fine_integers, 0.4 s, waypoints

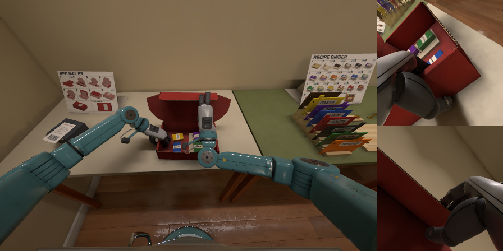R 568 -57 233, 99 -2 -14, 14 0 99, 27, tips 15 28 125, 20 70 125, 2 70 125. L 500 135 17, 0 2 -100, -5 100 2, 11, tips 16 -38 122, 21 -64 124, 4 -64 124. Base. Head 0 48. Camera 137 -1 566, 67 0 -74, 0 -100 0
56755,-5692,23280,13184,12944,11288,2704,1495,2813,12471,2043,7032,12547,162,7003,12481,49958,13549,1654,-809,31393,242,1127,1604,-3773,12204,2107,-6443,12407,432,-6358,12385,0,0,0,-8,8371

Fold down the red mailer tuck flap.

57994,-5635,20036,14029,13712,10635,1043,1486,2828,12471,2041,6435,12526,328,6255,12443,49826,13978,790,-783,31430,549,2429,1553,-2618,12381,2106,-6736,12511,432,-6771,12530,21,11,-1,-26,8385
